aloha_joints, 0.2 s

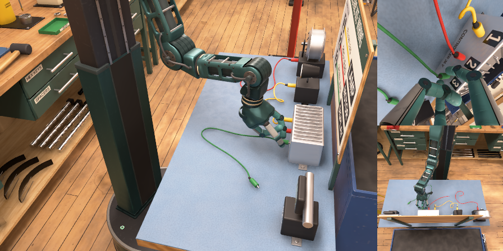R joints 3 14 86 -1 -104 -20, 534 0 54, 56 17 -81, 77 23 59, 32, tips 0 29 106, 19 11 152, -19 11 152. Torso joints 821. Base. Camera 772 -784 779, -45 63 -64, 84 54 -6
[0.059, 0.242, 1.501, -0.024, -1.808, -0.356, 0.22, 0.000, 0.029, 0.106, 0.019, 0.011, 0.152, -0.019, 0.011, 0.152, 0.821, 0.000, 0.000, 0.000]

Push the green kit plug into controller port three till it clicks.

[0.063, 0.216, 1.534, -0.033, -1.818, -0.362, 0.21, 0.000, 0.029, 0.106, 0.019, 0.011, 0.152, -0.019, 0.011, 0.152, 0.821, 0.000, 0.000, 0.000]
